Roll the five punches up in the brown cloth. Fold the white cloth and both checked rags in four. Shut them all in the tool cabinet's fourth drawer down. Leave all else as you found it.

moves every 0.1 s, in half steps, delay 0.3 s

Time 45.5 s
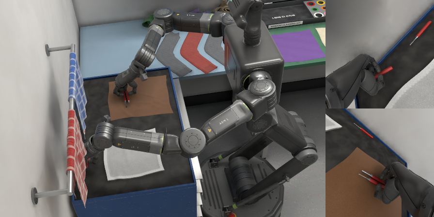C546 R437832589500600500401500487008t517530607i518564608m507543572r490540562l478540556e484789669 L405828492500600500599500490000t518465607i519444608m506456564r490458557l478459552e506792484

hold
hold
R502486502 L509496511
R502470502 L515494524
R501450506 L525492538500498500500
R500440514500496500500 L532490549500496500500
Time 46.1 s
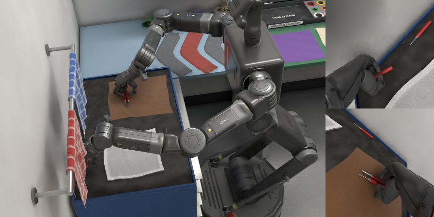C546 R437832589500600500401500487008t518530607i518564608m507543574r491540565l479539559e484789669 L405828492500600500599500490000t518465607i519444608m506456564r490458557l478459552e506792484

R496448534500492500500 L535490555500496500500
R491464553500488500500e520480547 L537492557500496500500
R487480567500486500500 L535490557500496500500
R487486569500484500500 L535490557500494498500
R487488569500484500500 L533490555
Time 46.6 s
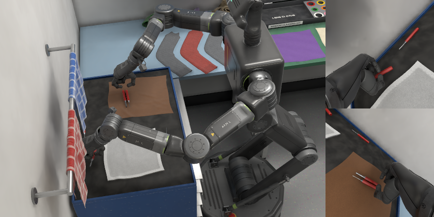C546 R436821593500600500401500483008t518530607i518564608m507543574r491540565l479539559e484785671 L411826502499600500600501492000t518465607i519444608m506456564r490458557l478459552e509795480

R487488569500484500500 L535492555500496500500
R487488569500486500500 L535492553500496500500
R489488569500486500500 L535490555500496500500
R489488567500484500500 L535490555500496498500e495496505
R487488569500484500500 L535490555500496500500
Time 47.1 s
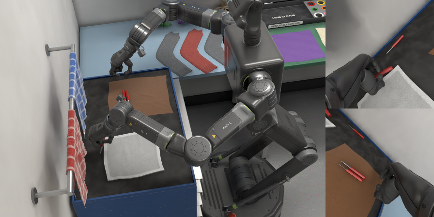C546 R433819609500600500404500471008t518530607i518564608m507543574r491540565l479539559e492783685 L419825516499600500600501496000t518465607i519444608m506456564r490458557l478459552e511797479

R487490567500484500500 L533490555500496500500
R487488567500486500500 L533492555500496500500
R487488567500486500500e530494530 L535492555500496498500
R487488567500486500500 L536490551500496498500
R488488559500486500500 L530490546500496500500
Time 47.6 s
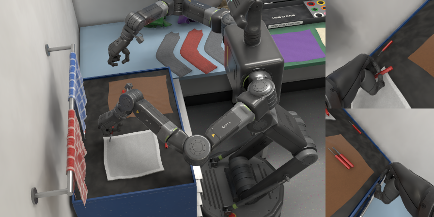C546 R429816626500600500409500458008t518530607i518564608m507543574r491540565l479539559e500784695 L427823529499600500600501499000t518465607i519444608m506456564r490458557l478459552e510798479

R491490549500488500500 L525492540500496500500
R495492538500490500500 L520494531
R497494526 L517494520
R498496512502496500500 L511496510
R501496504
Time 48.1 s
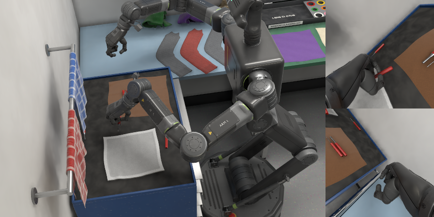C546 R426814640500600500414500449008t518530607i518564608m507543574r491540565l479539559e506783701 L433822540500600500600500503000t518465607i519444608m506456564r490458557l478459552e508798483

R502496498
hold
hold
hold
hold
R503496494 L503498494
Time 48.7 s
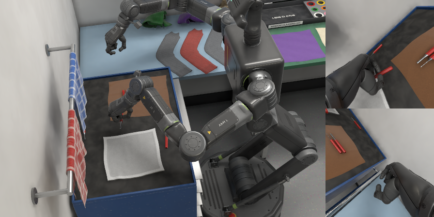C546 R425814644500600500415500447008t518530607i518564608m507543574r491540565l479539559e507783702 L435821543500600500600500503000t518465607i519444608m506456564r490458557l478459552e507798484

Lt501496498
R503496494
hold
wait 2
L503498508500498500500
L505500521500496500500
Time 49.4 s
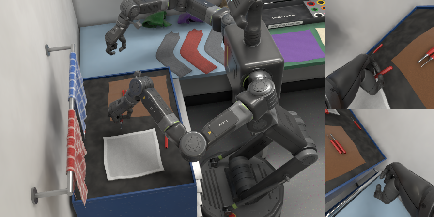C546 R425814643500600500416500447008t518530607i518564608m507543574r491540565l479539559e506783701 L435822542500600500600500503000t518465607i519444608m506456564r490458557l478459552e507798484

L507500537
L508502547500496500500
L507502553500494502500
L509502554500494502500
L509500554500494500500e481496540
L509502552e481494540
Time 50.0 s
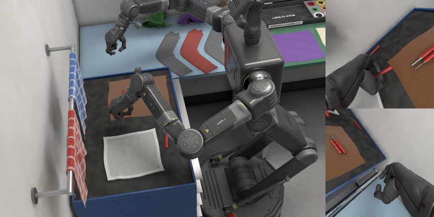C546 R425814643500600500415500447008t518530607i518564608m507543574r491540565l479539559e506783701 L436822547500600500600500505000t518465607i519444608m506456564r490458557l478459552e504799489

L509502552500496500500e483498540
L509504554502494500500e482500544
L509500554
L509502554500494500500
L509500554
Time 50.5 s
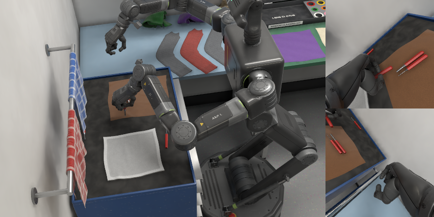C546 R425814643500600500415500447008t518530607i518564608m507543574r491540565l479539559e506783701 L438823562500600499600500510000t518465607i519444608m506456564r490458557l478459552e500799498

L509502554500494502500
L509500554500494502500
L509504552500494500500
L507508551502496500500
L508516545502496500500
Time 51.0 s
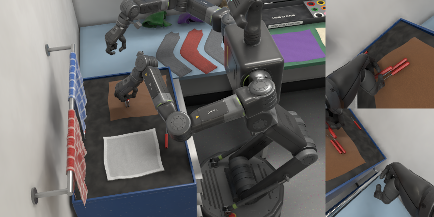C546 R425814643500600500415500447008t518530607i518564608m507543574r491540565l479539559e506783701 L439824576500600500599500514000t518465607i519444608m506456564r490458557l478459552e496798510

L506524531
L504530515
L502528502
L502522498
L503510496
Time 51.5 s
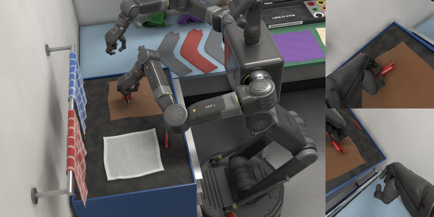C546 R425814643500600500415500447008t518530607i518564608m507543574r491540565l479539559e506783701 L441827587500600500598500518000t518465607i519444608m506456564r490458557l478459552e495800520

hold
hold
hold
Lt500498499i500502499
Lt499500500i500501500
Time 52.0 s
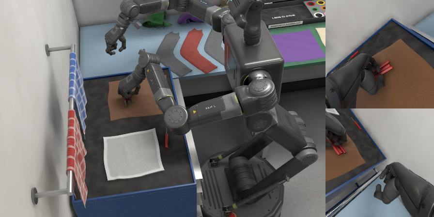C546 R425814643500600500416500447008t518530607i518564608m507543574r491540565l479539559e506783701 L441832588500600500598500518000t518465607i519444608m506456564r490458557l478459552e495803520

Lt500501500i500499500
Lt500502500i500498500
Lt501503500i500497500
Lt500504500i499495500m500500501r500500501l500500501
Li499494500m500501505r500502503
Lm500501507r500502504l501503503
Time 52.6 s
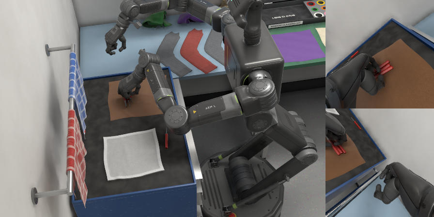C546 R425814643500600500415500447008t518530607i518564608m507543574r491540565l479539559e506783701 L441832588500600500598500518001t518466607i519444608m506456564r490458557l478459552e495803520

Lt499500500m500500506r500502504l501502504
Lm500500504r501502503l500501503
Lm500500503r500501503l500500502
Lr500500502l500500502
hold
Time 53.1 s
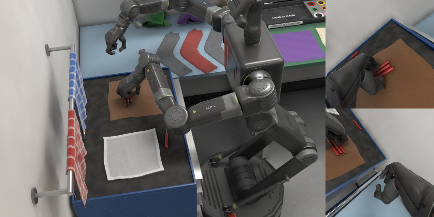C546 R425814643500600500415500447008t518530607i518564608m507543574r491540565l479539559e506783701 L441832588500600500598500518008t518470607i518436608m506457571r490460561l479461555e495803520

Lr500499502l501500502
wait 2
L502486498t500502500i500498500
L502474498e496482501
L495458491e492468501
L488454484e492468497
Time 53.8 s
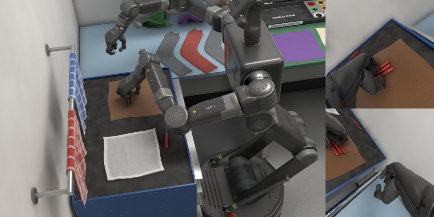C546 R425814643500600500415500447008t518530607i518564608m507543574r491540565l479539559e506783701 L441832588500600500598500518008t518470607i518436608m506457574r490460566l479461559e495803520

L474462470500498500500
L465478461
L459492456500498500500
L458496454
L458496454
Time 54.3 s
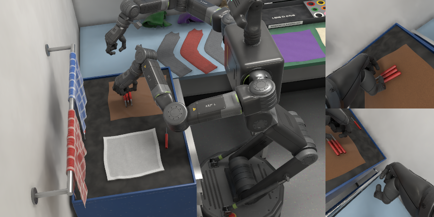C546 R425814643500600500415500447008t518530607i518564608m507543574r491540565l479539559e506783701 L437824585500600500598500519011t517471607i518434608m506457574r490460566l479461559e494797519

R504498499 L458496454
L457498456500498502500
L457498456
L457498456
L458498454500498500500
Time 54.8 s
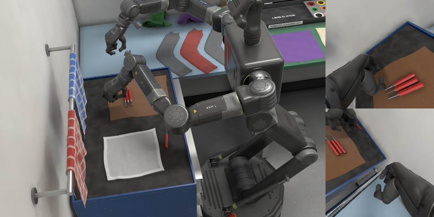C546 R425814643500600500415500447008t518530607i518564608m507543574r491540565l479539559e506783701 L426824574500600500598500519011t517471607i518434608m506457574r490460566l479461559e494796515

L458498454
L458498454
L460496454
L460496454
L457496456500498502500
